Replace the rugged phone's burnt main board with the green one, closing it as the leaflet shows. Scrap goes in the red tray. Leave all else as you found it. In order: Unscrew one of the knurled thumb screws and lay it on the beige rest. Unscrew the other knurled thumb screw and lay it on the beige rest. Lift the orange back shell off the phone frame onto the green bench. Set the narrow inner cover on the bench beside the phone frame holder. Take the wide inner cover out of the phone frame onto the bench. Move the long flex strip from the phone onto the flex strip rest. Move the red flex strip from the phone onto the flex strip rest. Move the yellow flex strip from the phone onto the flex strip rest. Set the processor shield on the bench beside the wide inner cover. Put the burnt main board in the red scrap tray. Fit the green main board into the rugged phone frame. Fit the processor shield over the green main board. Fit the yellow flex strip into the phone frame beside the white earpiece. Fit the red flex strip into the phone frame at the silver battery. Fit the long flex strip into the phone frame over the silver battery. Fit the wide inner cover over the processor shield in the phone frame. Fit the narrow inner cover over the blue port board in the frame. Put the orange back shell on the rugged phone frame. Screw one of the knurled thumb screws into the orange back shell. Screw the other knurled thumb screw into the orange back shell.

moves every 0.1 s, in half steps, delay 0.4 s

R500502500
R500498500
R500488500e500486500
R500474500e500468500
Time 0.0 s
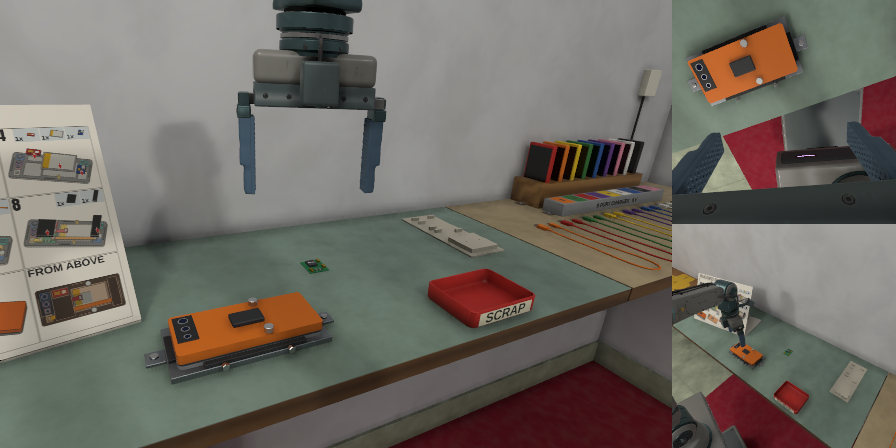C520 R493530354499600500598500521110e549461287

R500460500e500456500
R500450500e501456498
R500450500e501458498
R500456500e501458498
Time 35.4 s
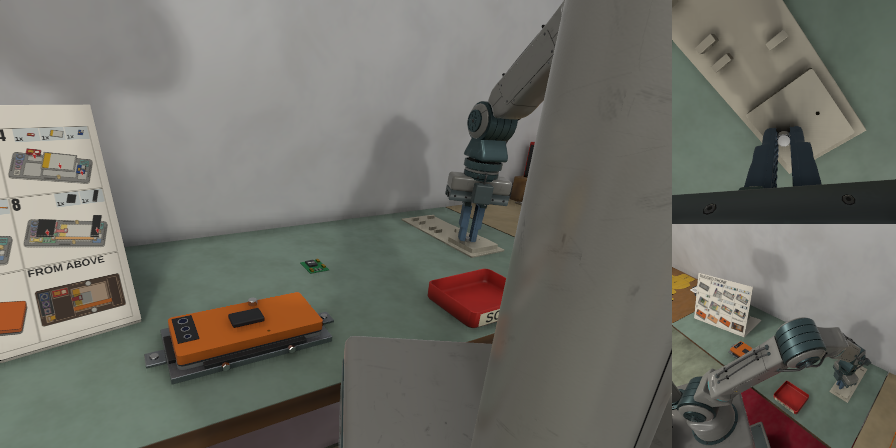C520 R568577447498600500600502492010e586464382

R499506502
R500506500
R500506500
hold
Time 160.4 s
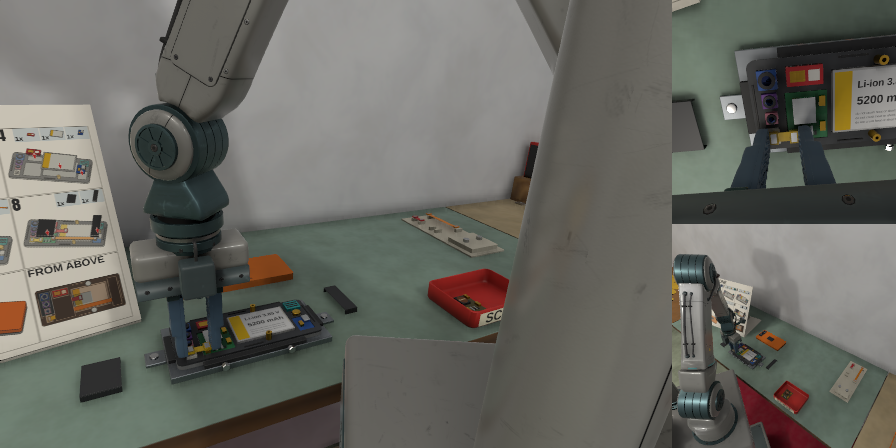C520 R464576349500600500589500545025e510446337

R501510503
R501506503
R501502503
hold
hold
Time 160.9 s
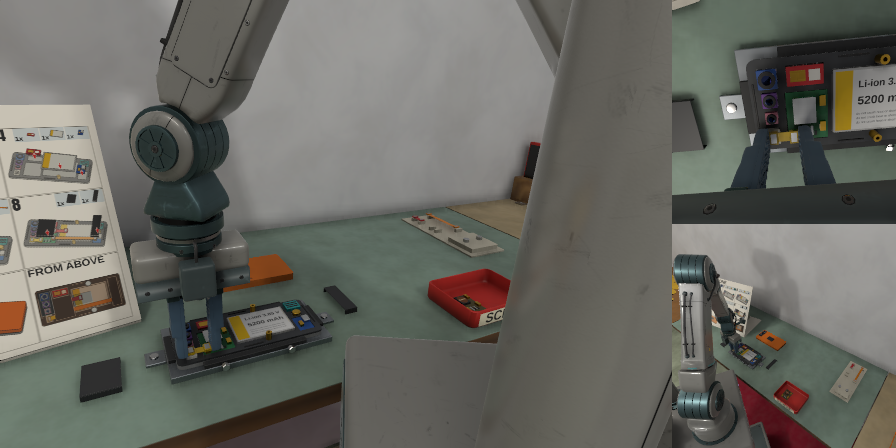C520 R464577349500600500589500545025e510446337

R501502503500500500510
R501502503500500500508
hold
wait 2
R500502500
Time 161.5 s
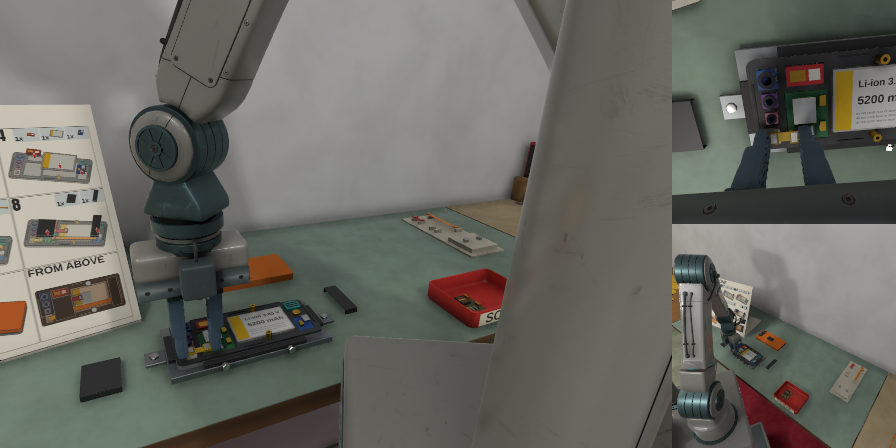C520 R464577349500600500589500545035e510446337

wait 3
R500498500
R500496500
R500492500
R501486503
R511480516
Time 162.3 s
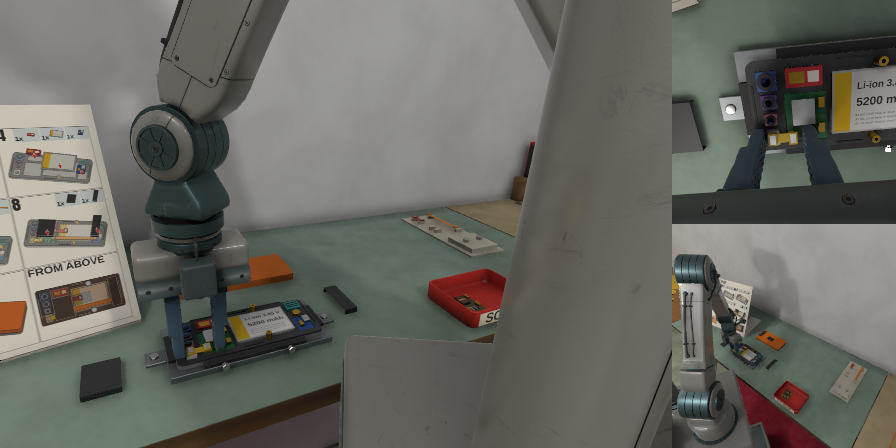C520 R464577349500600500589500545033e510445337

R524476535500500500487
R542478562
R558480587
R568486602
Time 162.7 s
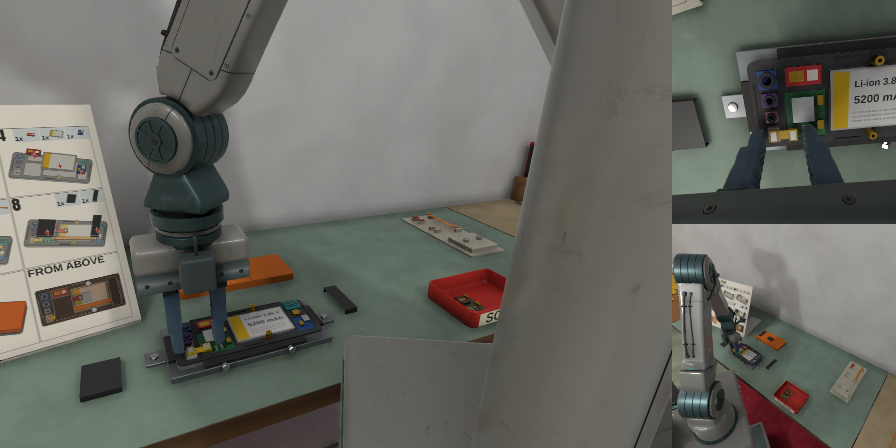C520 R464574349500600500589500545033e513444337

R573488607
R574492609
R574494609
R574498609
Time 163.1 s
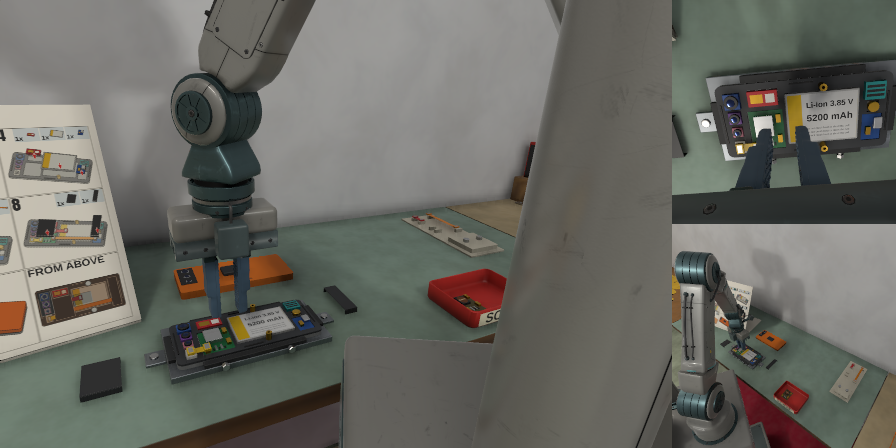C520 R474569364500600500589500545020e522441342

R574498609
R574500609
R573500611
R574502609
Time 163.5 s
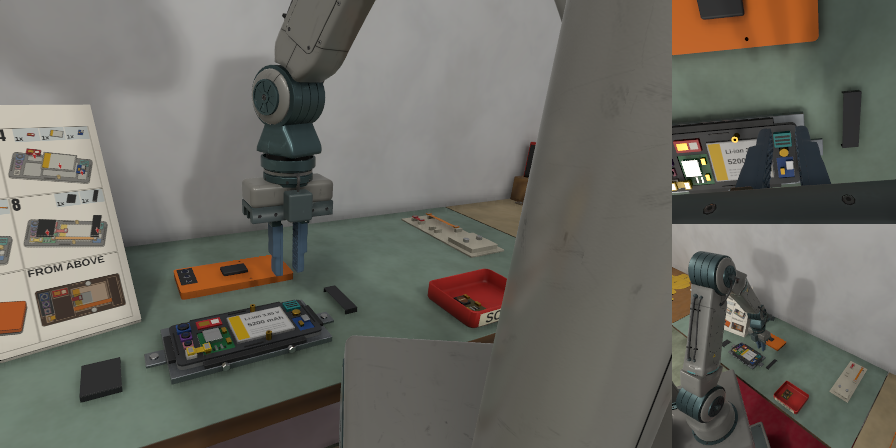C520 R489567387500600500589500545020e531441352

R574502609
R572504608
R572506608500500500500
R572508608
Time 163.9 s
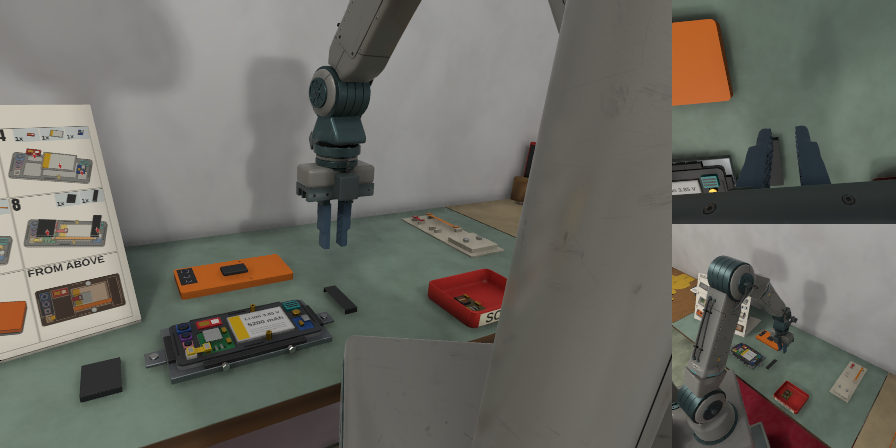C520 R504566411500600500589500545020e538445362

R572508608
R572508610
R572510610
R572514608
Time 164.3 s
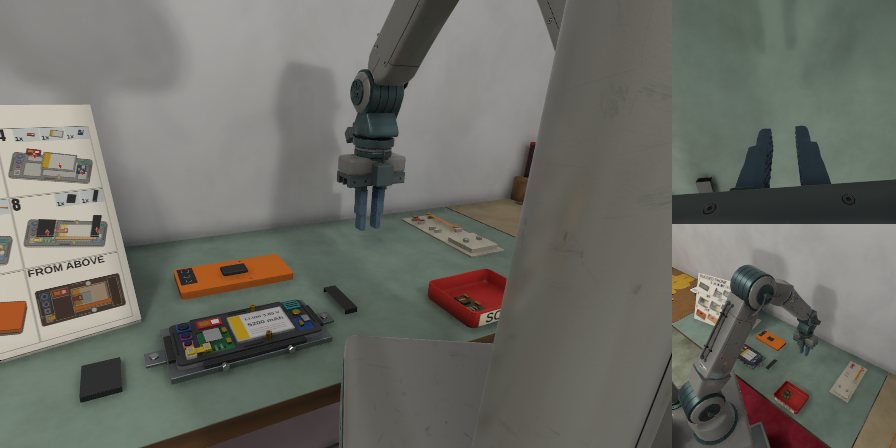C520 R519567434500600500589500545020e545452375

R571518606
R565520596
R555522583501500498500
R539524561
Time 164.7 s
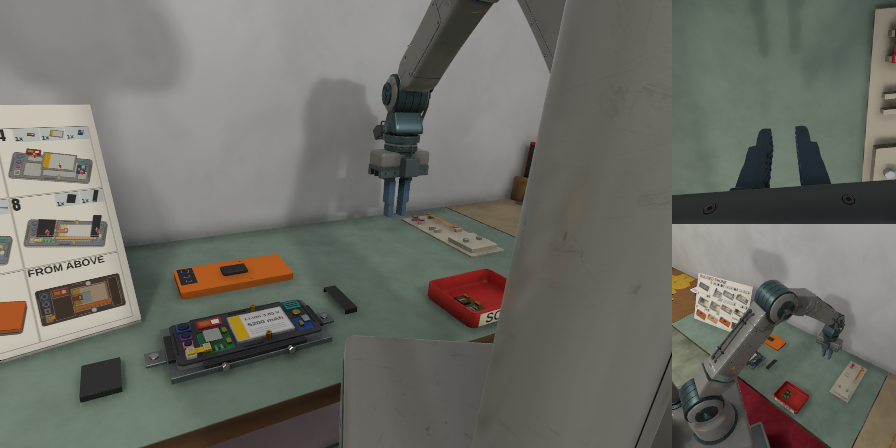C520 R535568457500600500589500545020e552465387

R522526538
R512516518
hold
hold
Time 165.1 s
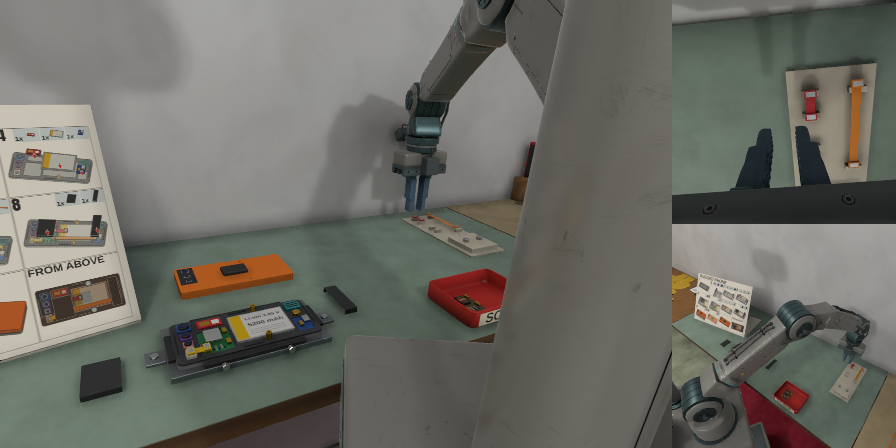C520 R547572477500600500589500545020e557481398

hold
hold
R500502500
R500508500
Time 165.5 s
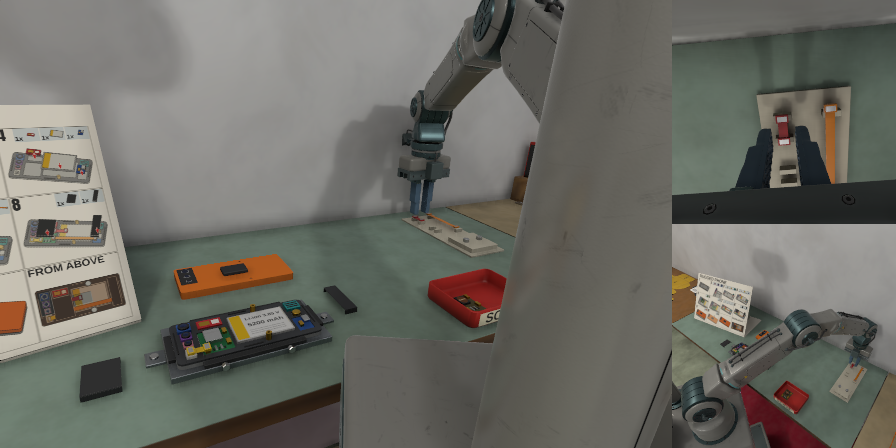C520 R550574480500600500589500545020e558484399

R500518500
R500522500
R500518500
R500512500
hold
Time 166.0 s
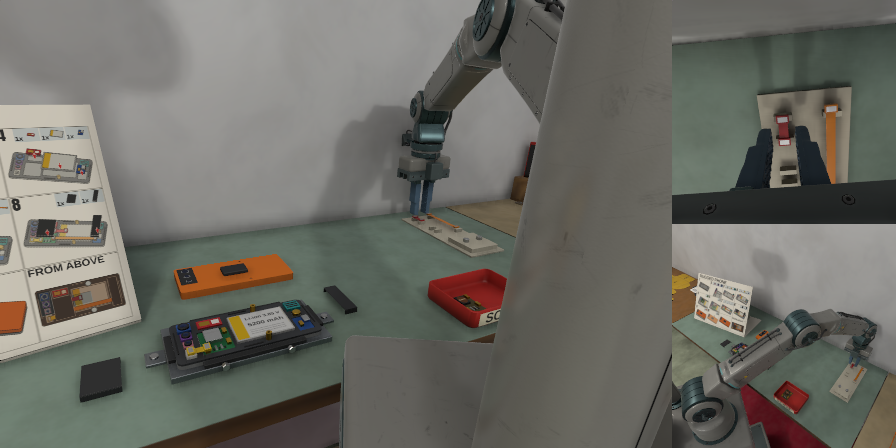C520 R550576480500600500589500545020e557485400

hold
hold
R500502500500500500487
hold
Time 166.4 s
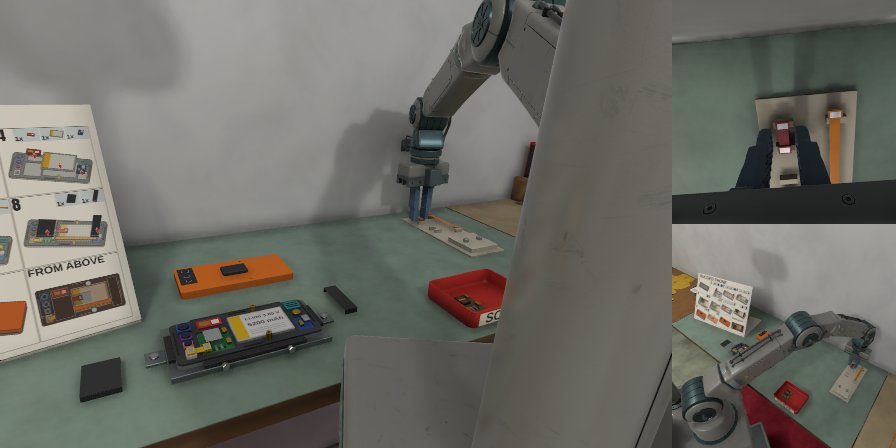C520 R550578480500600500589500545020e557486400

hold
hold
hold
hold
R500500500
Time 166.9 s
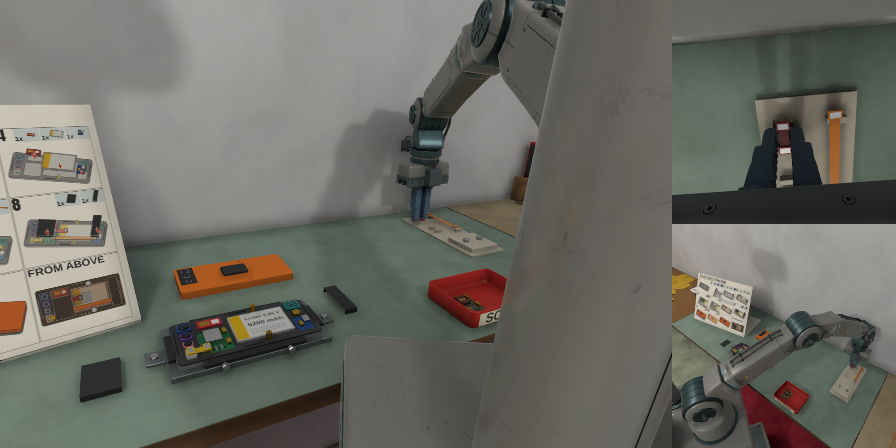C520 R550578480500600500589500545011e557486400

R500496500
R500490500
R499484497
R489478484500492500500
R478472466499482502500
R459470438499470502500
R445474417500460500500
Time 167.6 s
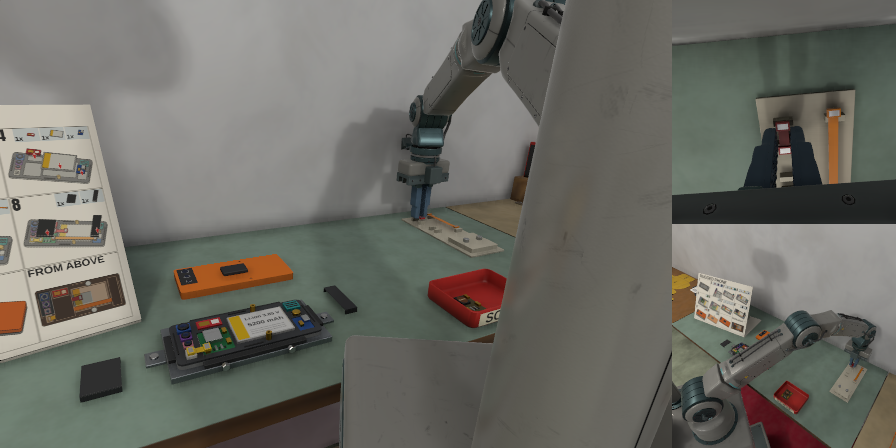C520 R549576480500600500589500545011e557485400

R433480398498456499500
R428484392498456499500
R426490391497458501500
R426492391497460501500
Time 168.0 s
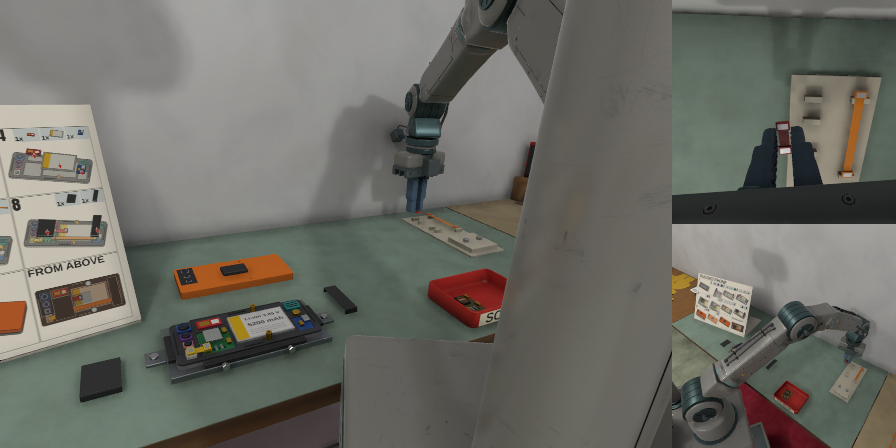C520 R542570469500600501578500562012e556471392

R426494391499460502500
R428496392500460500500
R426498391498460499500
R426498391498460499500
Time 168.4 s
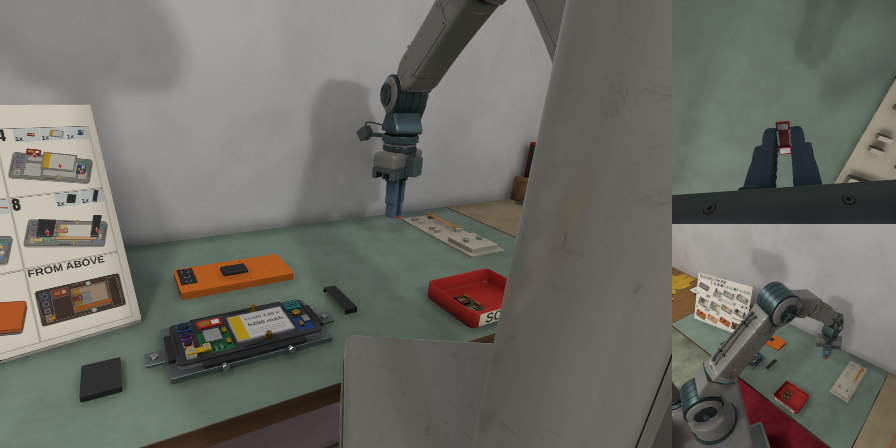C520 R526567445500600500555500583011e552457380

R426500391499460502500
R426502391499460502500
R426504391498462499500
R426504391498462499500
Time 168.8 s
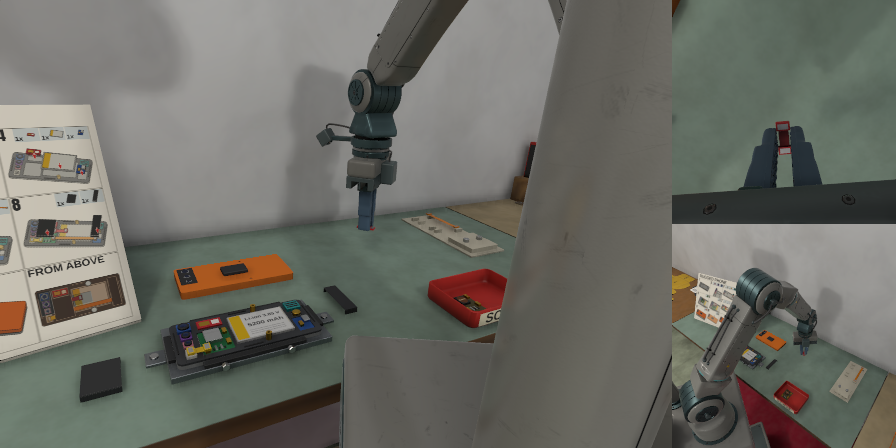C520 R511566422500600500528500596011e546448369

R426506391500460500500
R426510391499460502500
R426512391499460502500
R427514393500460500500
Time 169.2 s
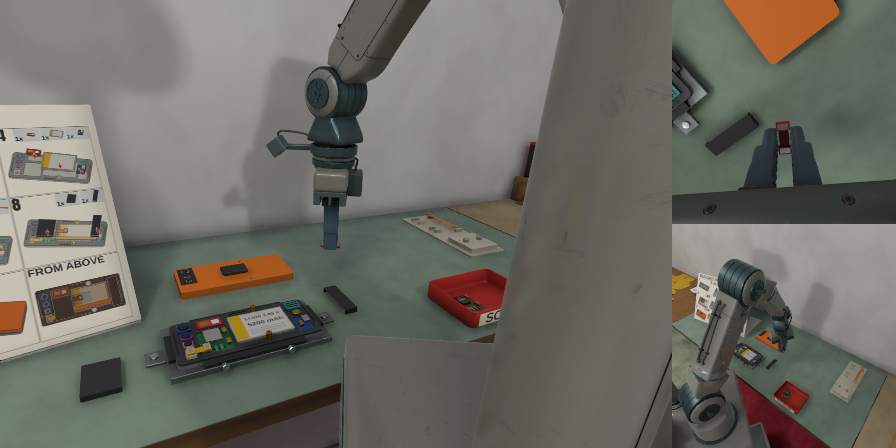C520 R495566399500600500500500600011e540444361

R434518403500462500500
R443522416498468499500
R459524438498478499500
R474526460500488500500
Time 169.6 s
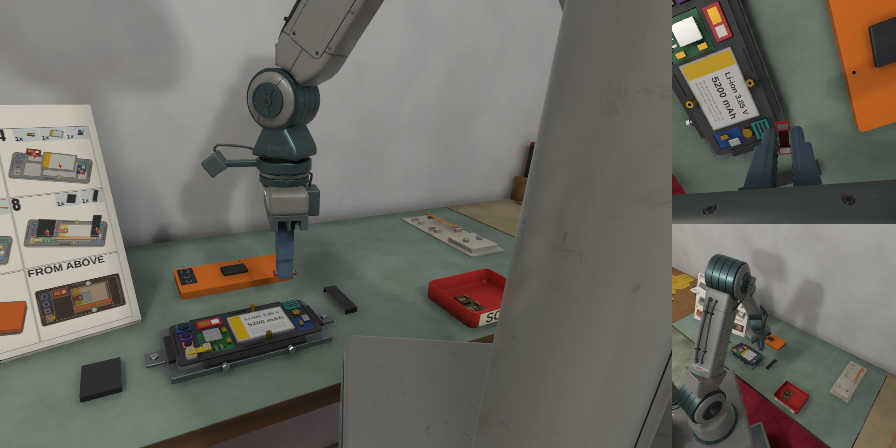C520 R480568375500600501471499596011e532443355

R488518482
hold
hold
hold
